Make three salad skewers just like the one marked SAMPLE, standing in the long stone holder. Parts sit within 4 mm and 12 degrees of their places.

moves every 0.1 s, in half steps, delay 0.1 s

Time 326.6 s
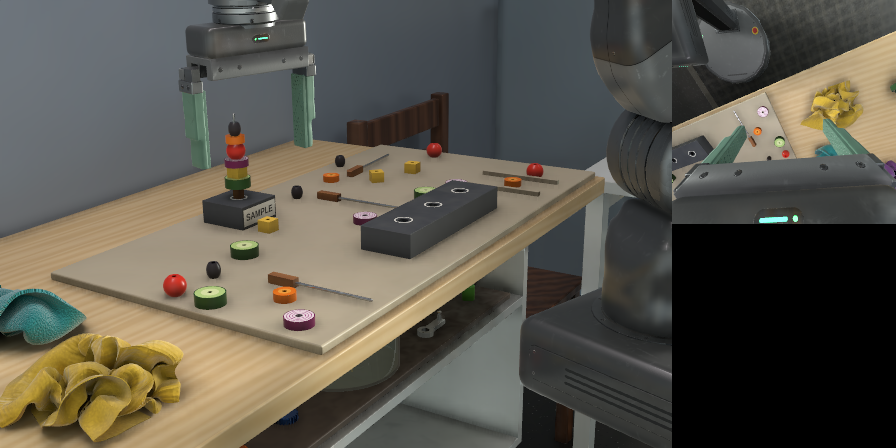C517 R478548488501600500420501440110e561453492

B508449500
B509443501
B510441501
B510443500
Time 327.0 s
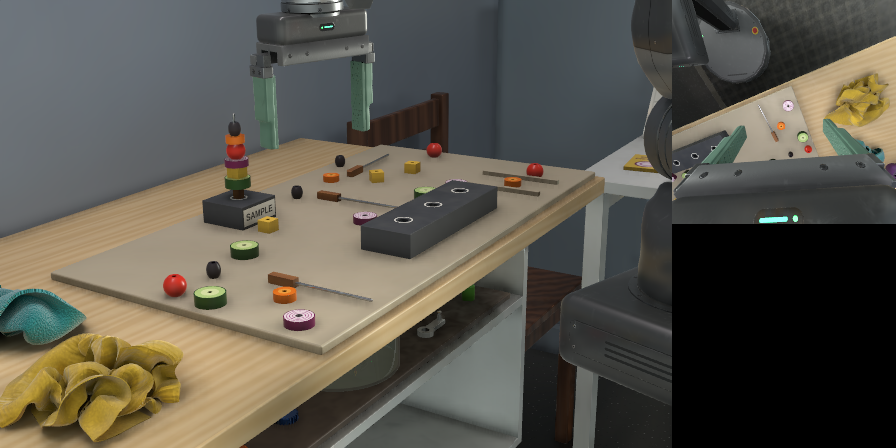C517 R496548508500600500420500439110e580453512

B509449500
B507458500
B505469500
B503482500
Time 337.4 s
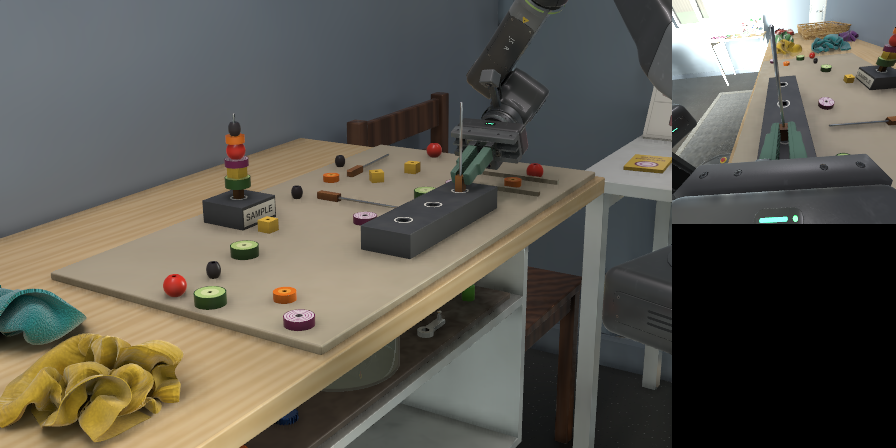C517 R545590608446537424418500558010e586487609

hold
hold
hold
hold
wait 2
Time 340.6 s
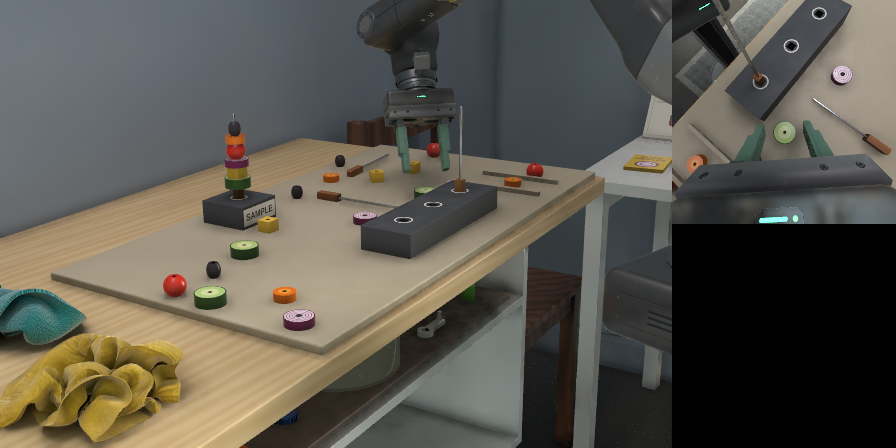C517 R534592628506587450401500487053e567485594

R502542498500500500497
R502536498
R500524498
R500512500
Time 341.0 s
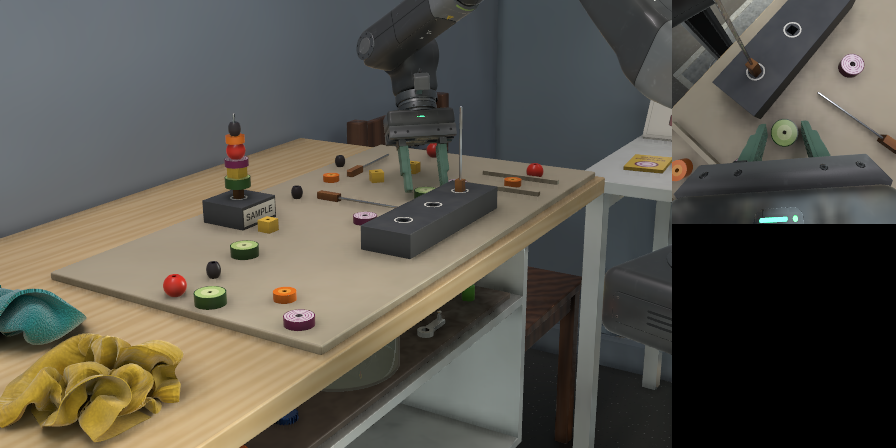C517 R534601628506586450401500487048e564490597

hold
hold
R502502498502500500497
hold
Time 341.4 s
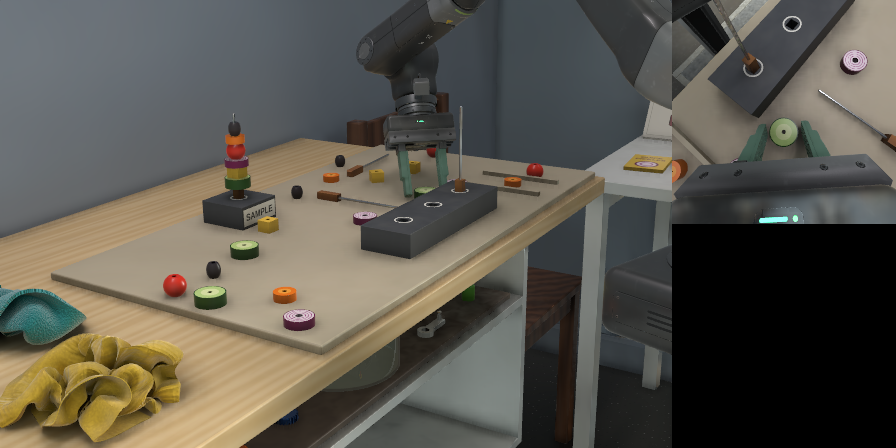C517 R534602628506587450401500487048e564490597

R502500498500500500500
hold
R502500500500500500497
hold
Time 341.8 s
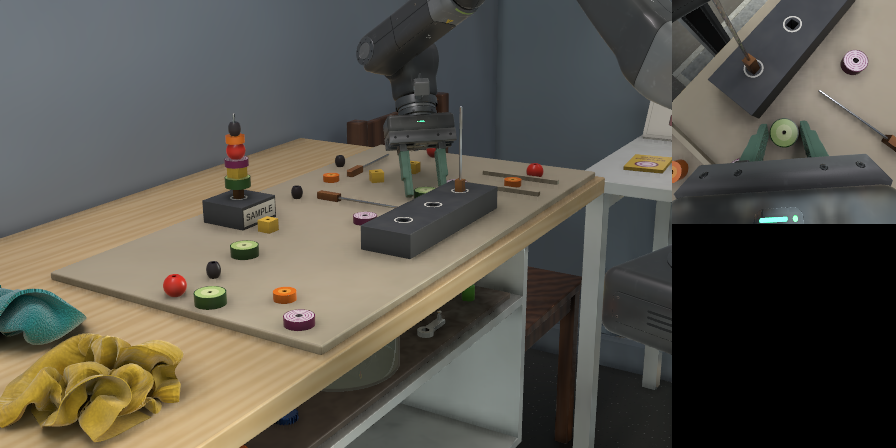C517 R534602628506587450401500487045e564490597

R500502498500500500497
R500502498
R502502500500500500497
R502502500
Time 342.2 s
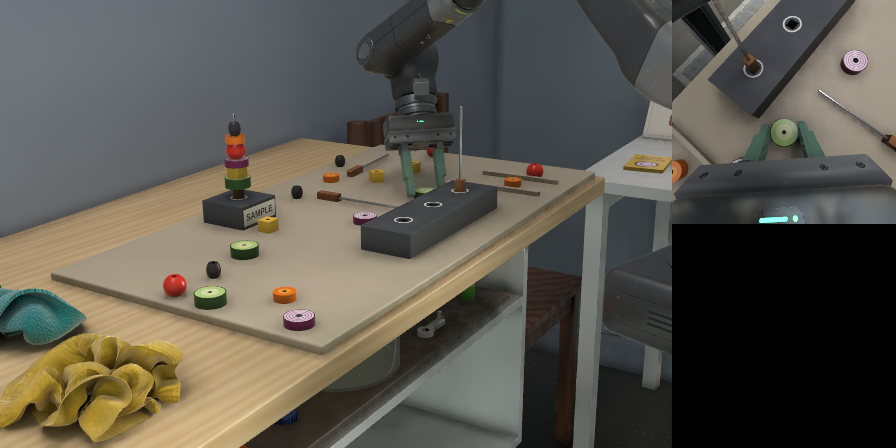C517 R534601628507587450401500487038e564490597

hold
hold
R502484498
R502462496500502500500
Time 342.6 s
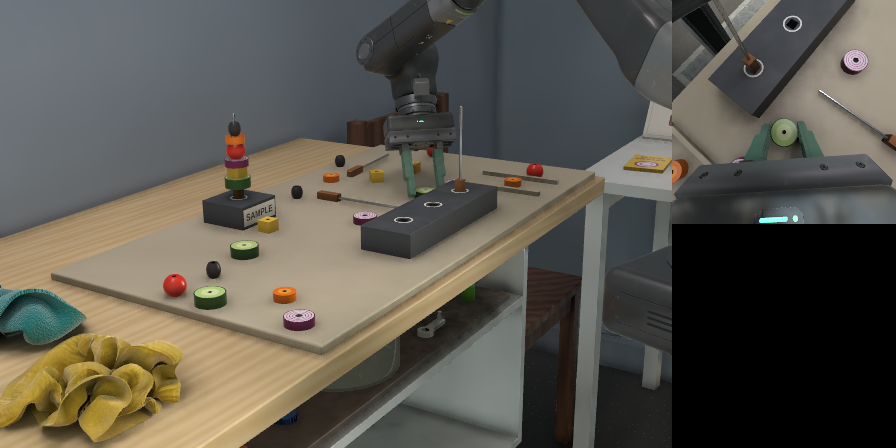C517 R534601628507587450401500487037e564490597

R505438489500506502500
R510422483500510500500
R514412477500516500500
R517410470500520500500
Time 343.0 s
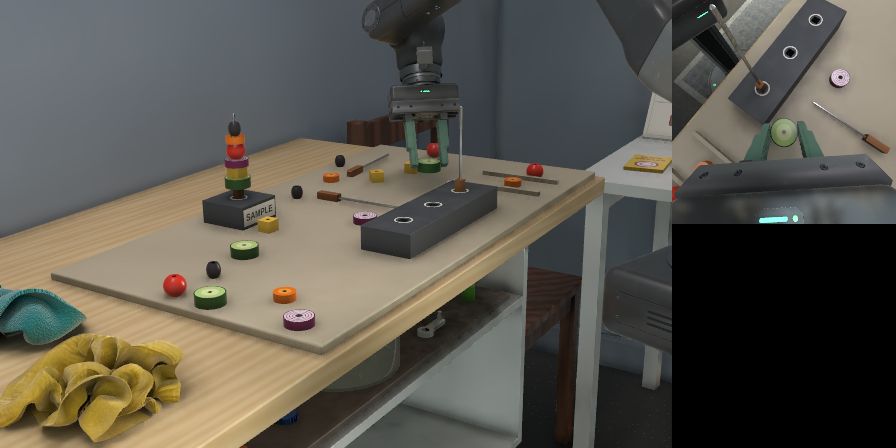C517 R535587625504587450400500493037e569482592

R519410466500522500500
R519410466498522500500
R519414464498522500500
R521420462500520500500
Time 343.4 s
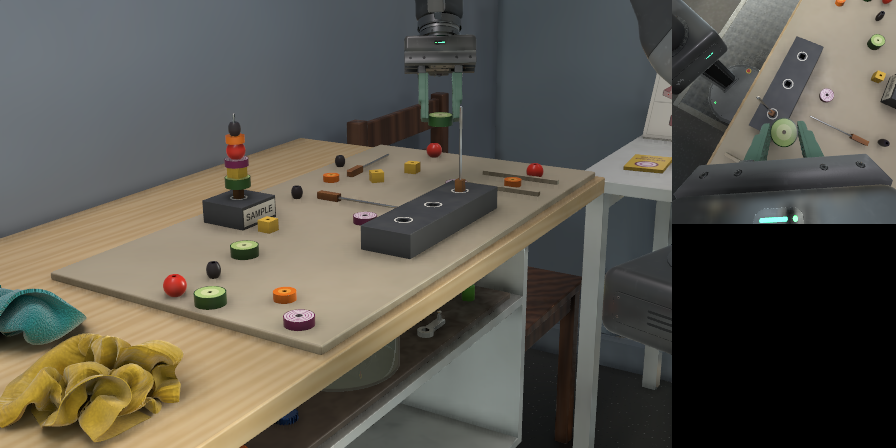C517 R539566618495587450401500510037e580469581

R524440456500516500500
R524464456500512500500
R519492464498508500500
R512514477
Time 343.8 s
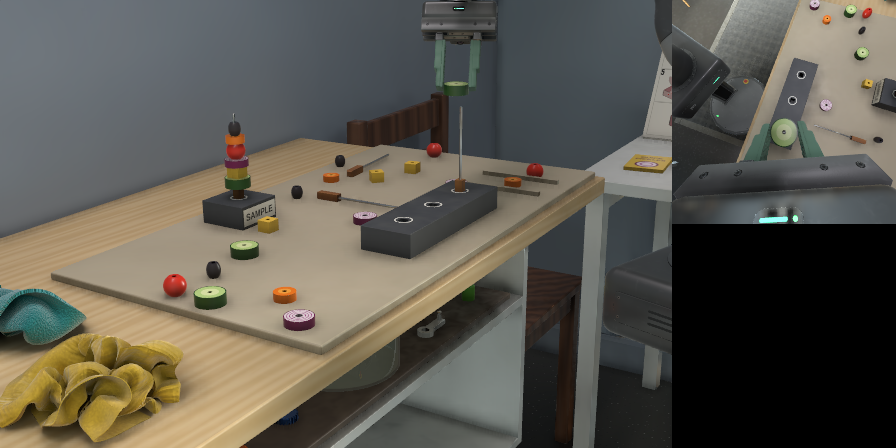C517 R543555609489587452402500521037e590460569

R505518489
R502512496
hold
hold
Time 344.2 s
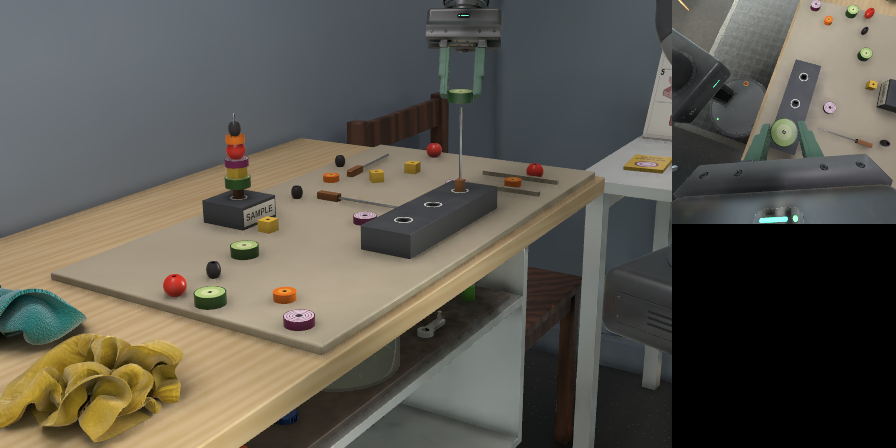C517 R544558607489586451402500522037e591459568

R502502500
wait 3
R502510498
R502520498
R502534500
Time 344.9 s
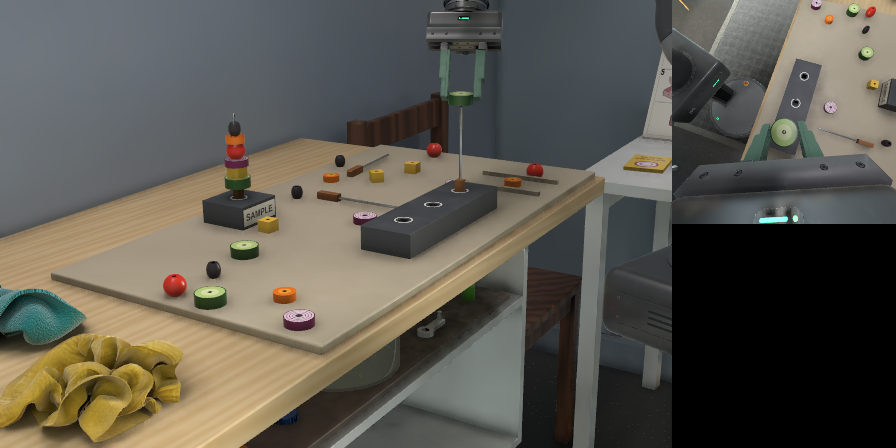C517 R544559607489586451402500522037e591459569

R502544500
R502562498
R502578498
R500586500
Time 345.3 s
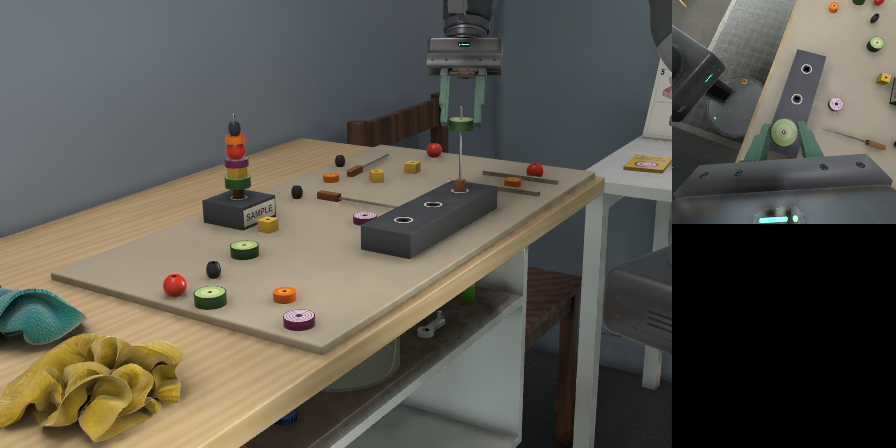C517 R545571607489586451402500522037e587462573

R500582500
R502564498
R502544498502500500514
R502524498
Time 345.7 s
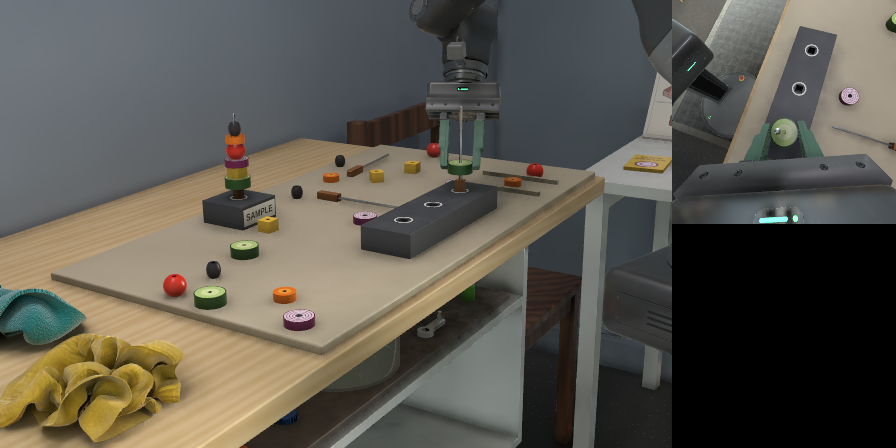C517 R544587607489586451402500522037e580469581

hold
hold
hold
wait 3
R503492514
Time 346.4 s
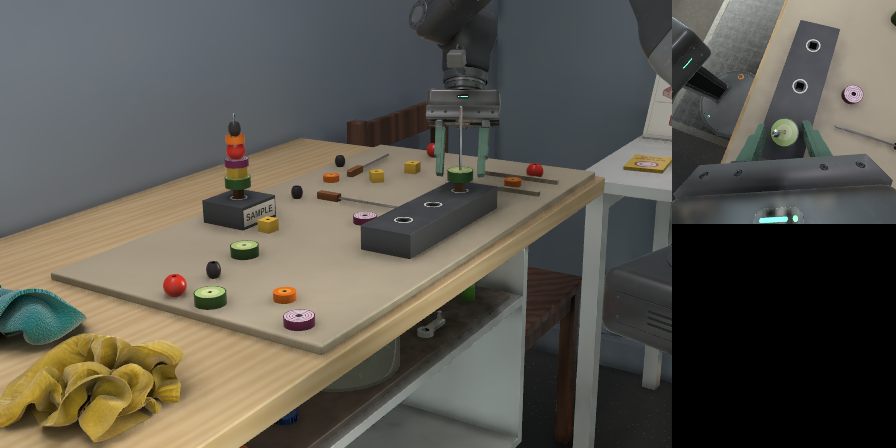C517 R544588607489587451402500522051e580469581

R507480532
R505476554500504500500
R498480570500506500485
R488492583500508500500
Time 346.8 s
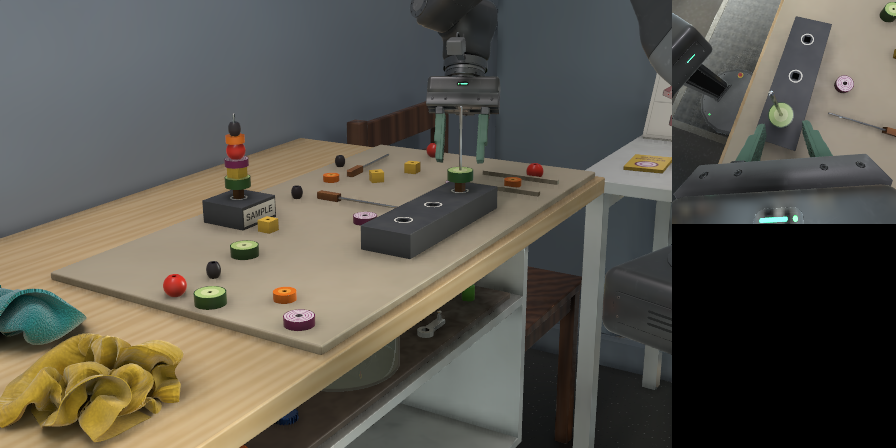C517 R545584616488587452403500524051e581470583

R478504590500512500500
R474512591500514500500
R474514591500514502500
R474512591502514502500
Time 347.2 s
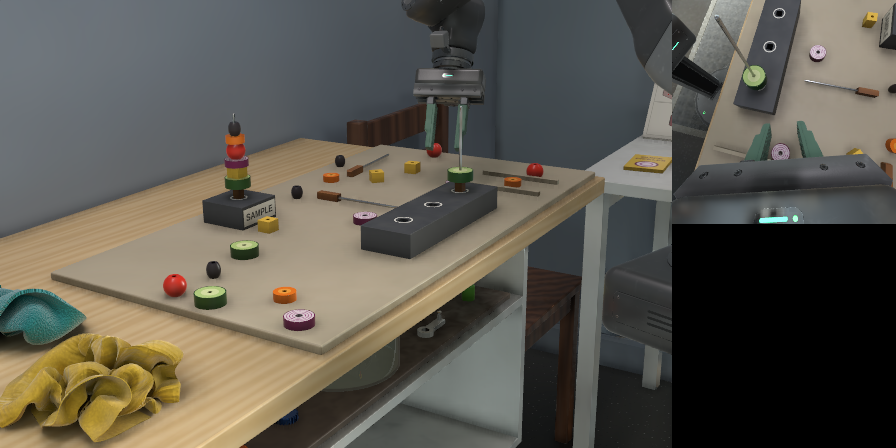C517 R540585639483586452406500533036e579481598

R474512593502514500500
R474512591500514500500
R476512587500514500500
R479510574502512502500
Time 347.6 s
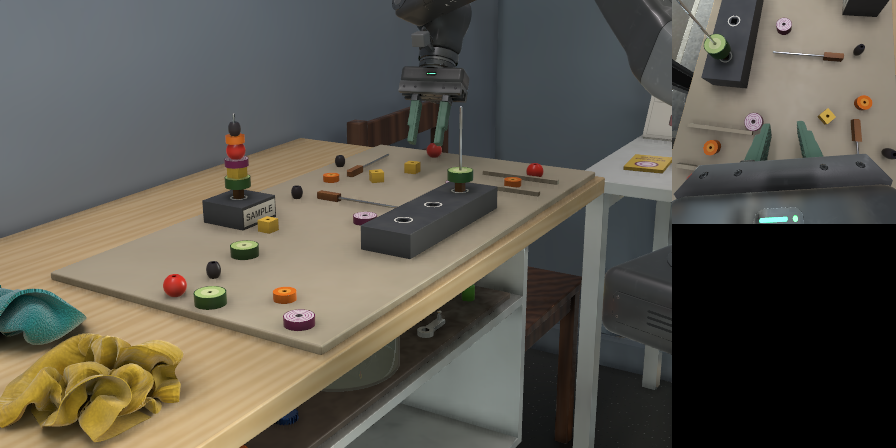C517 R535587657479586454409501542036e577490606

R481510560502510502500
R488514543500508500500
R492518527500506500500
R495516512
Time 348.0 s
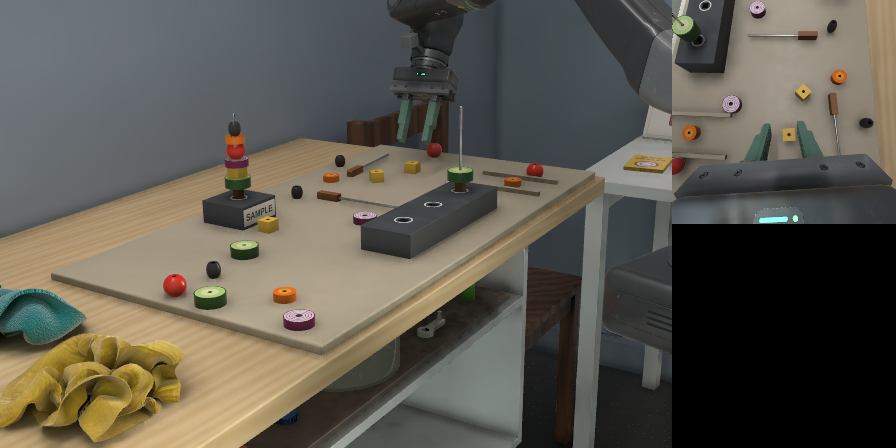C517 R532590670476586456412501548036e575503615

R498508502
R500504498
hold
hold
hold
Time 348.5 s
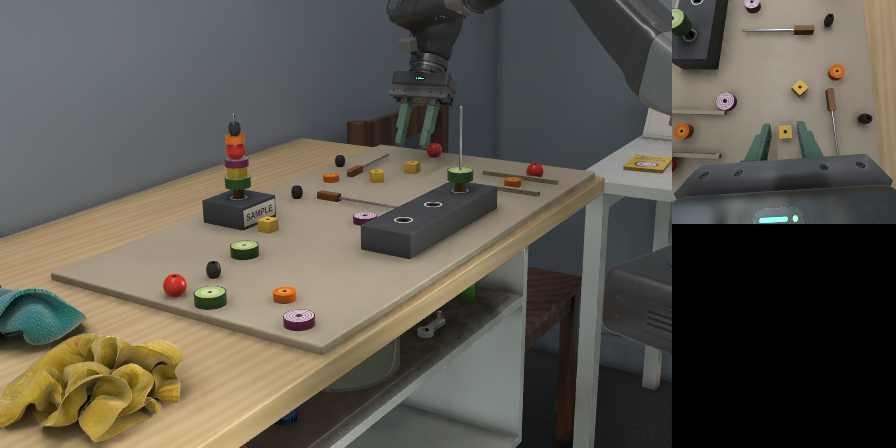C517 R531591671476587456413500549036e575504616

R500512498500500500497
R500526498
R500538498
R500542498
R502536498
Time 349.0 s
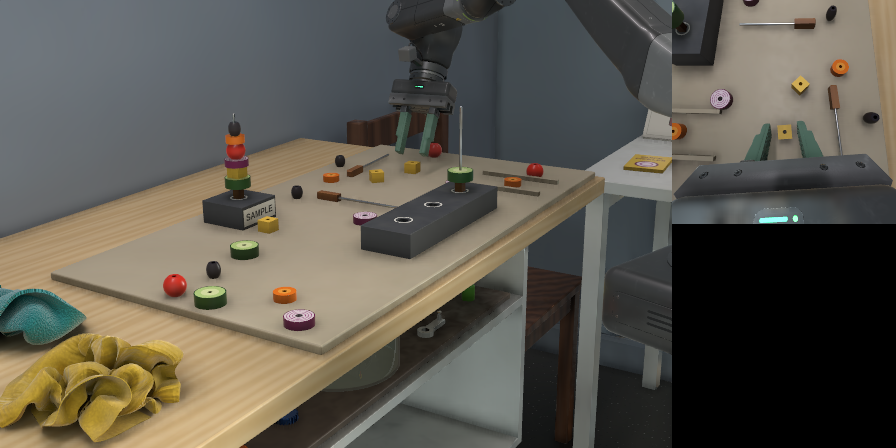C517 R531596671476586456413501549036e574506617

R502526498502500500497
hold
hold
hold
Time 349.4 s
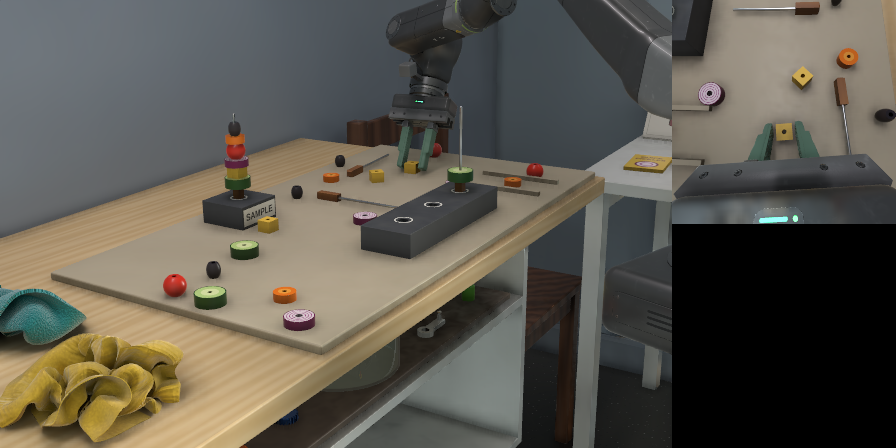C517 R531601671476587456413500549030e573509618

R500502498500500500497
R500502498500500500496
hold
R502500498500500500497
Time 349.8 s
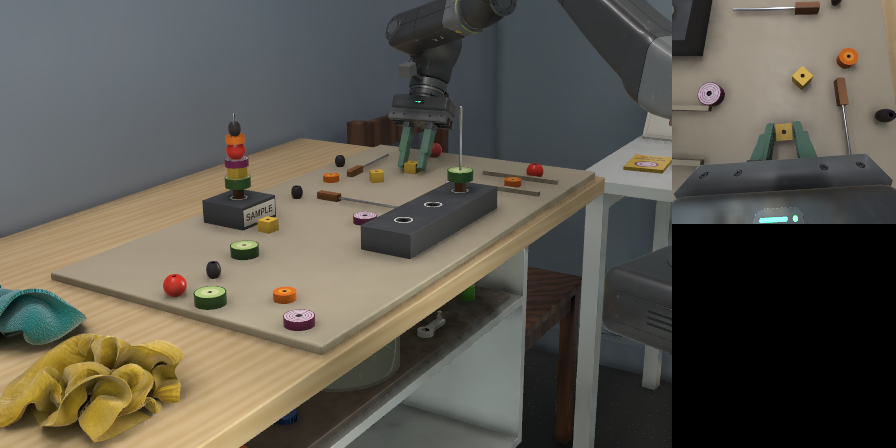C517 R531602671476587456413500549026e573509618

hold
R500500498500500502497
hold
hold
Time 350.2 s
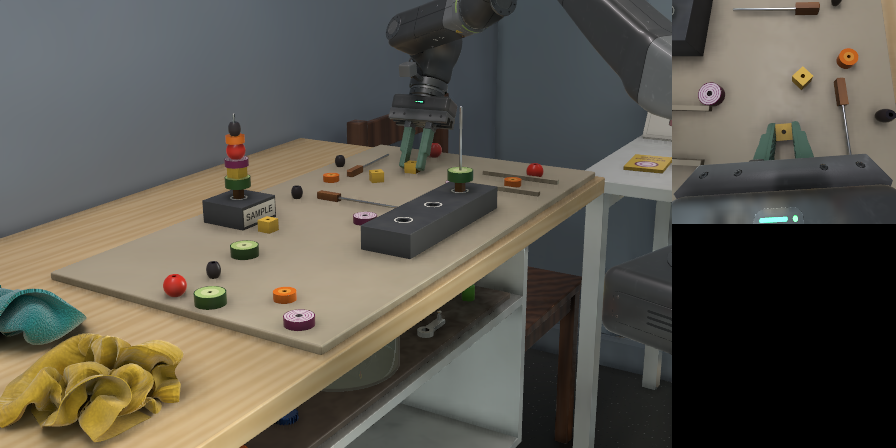C517 R531601671476587456413500549021e573509618

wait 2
R502482496
R503460490
R507440471500502500500
R510432451500504498500
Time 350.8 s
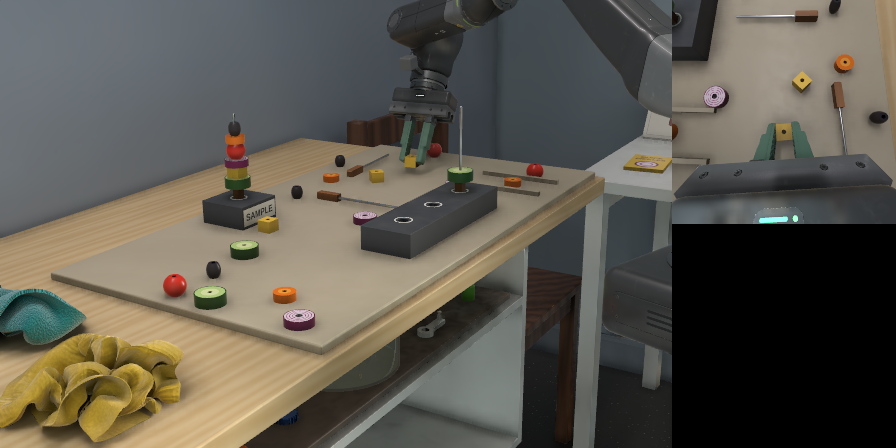C517 R531597670475587456413500549021e574506617

R514432434500504500500
R517436422500504500500
R521438418500504500500
R518440416500504500500
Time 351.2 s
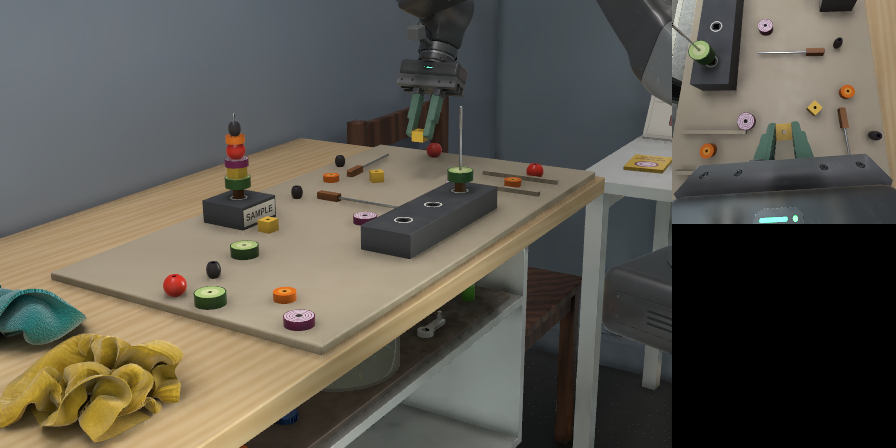C517 R534583657474587457414500551021e578488605

R518440416500504500500
R518440416498504498500
R518440416498504498500
R518442416500504500500
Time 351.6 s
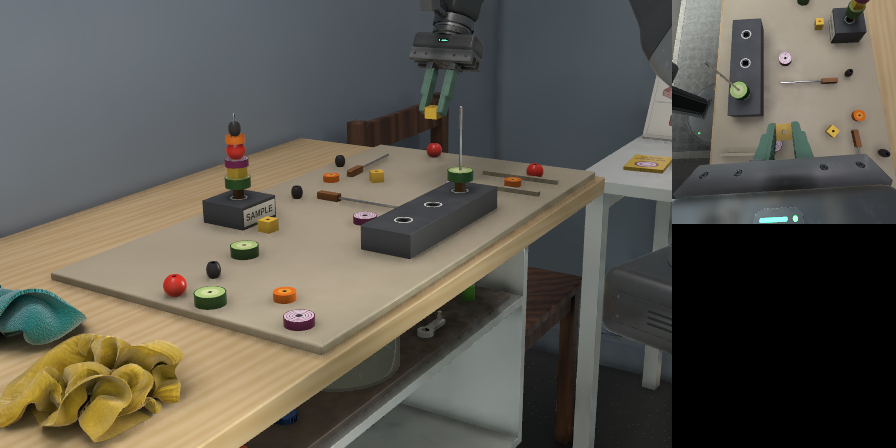C517 R538569638473587458416500554021e585471589

R520446416500504500500
R520452414498504500500
R517466420
R516484430
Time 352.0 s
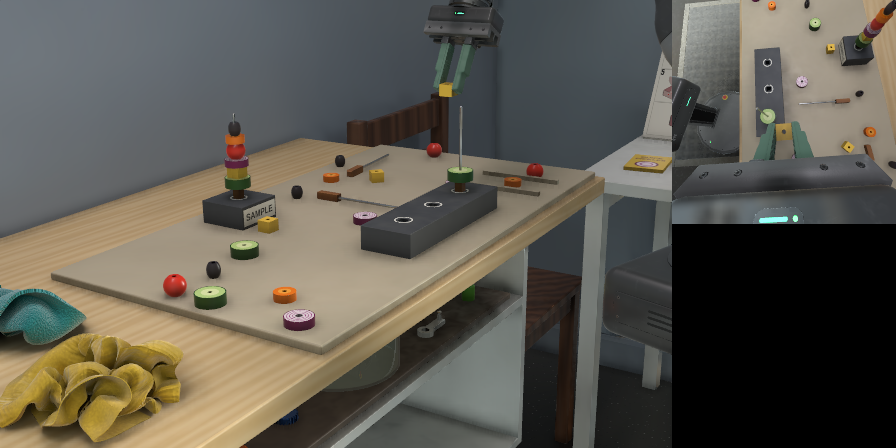C517 R542556618471587459418500558021e596458568

R511504449500500500500
R507518467
R503518484
R502510496
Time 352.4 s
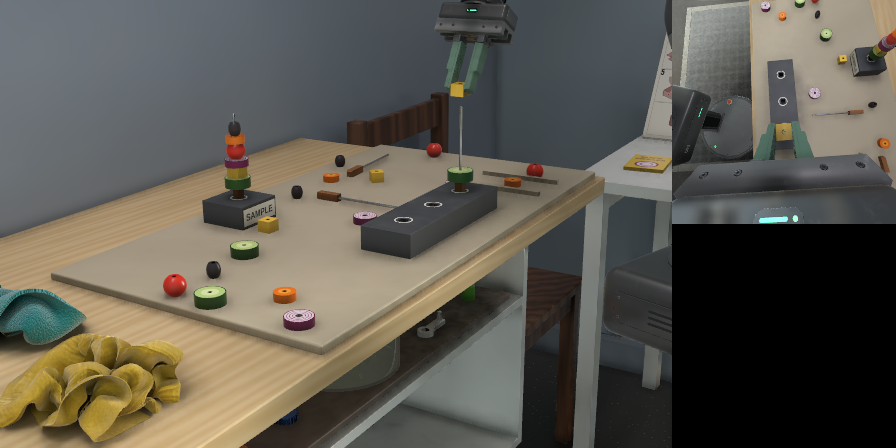C517 R544556608471587460418500558021e598456564

R502506500
hold
hold
hold
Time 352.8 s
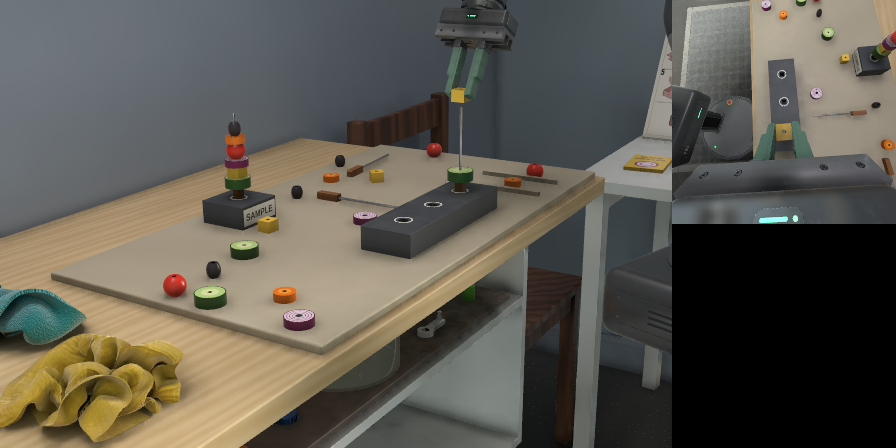C517 R544558608471587459418500558021e597456564

R502510498
R502520498
R502528498
R502536498
R500554500
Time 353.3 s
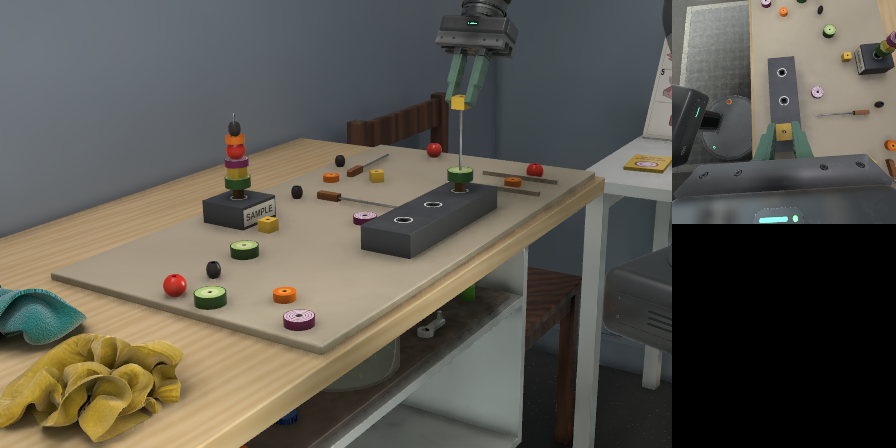C517 R544562608471587459418500558021e595457566

R500570500
R502576498
R502572498
R502558498
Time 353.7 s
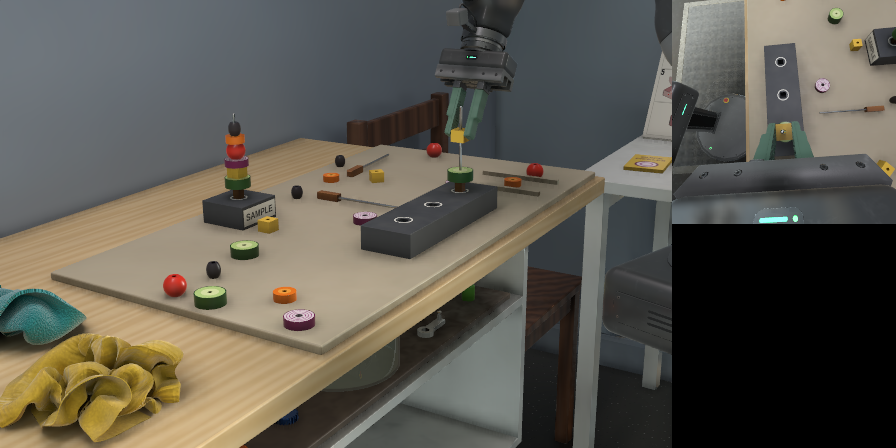C517 R544575608471587459418500558021e591461572

R502540500500500500512
R502520498
hold
hold
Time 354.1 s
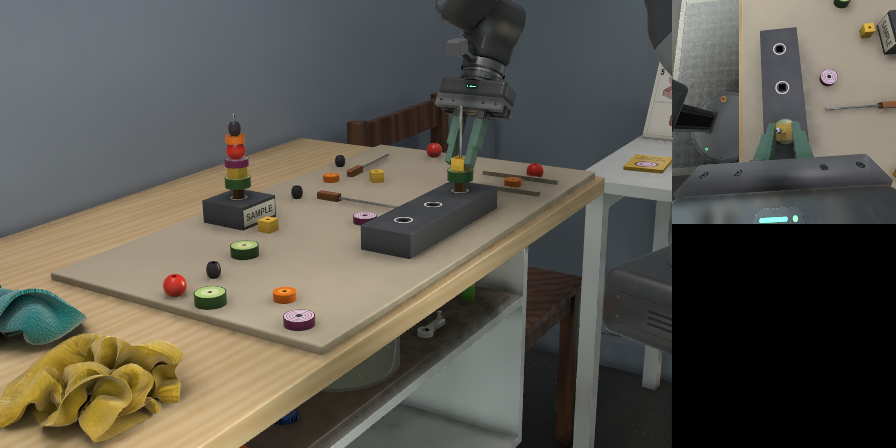C517 R544584608471586459418500557021e587464577

hold
R500502500
hold
hold
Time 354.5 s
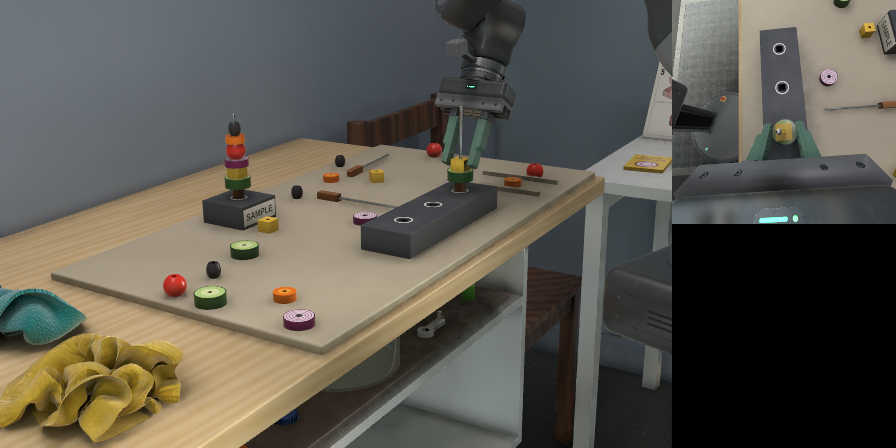C517 R544584608471586459418500558033e587464577

hold
R511490513
R519480530
R521482554
R519494577500498500518
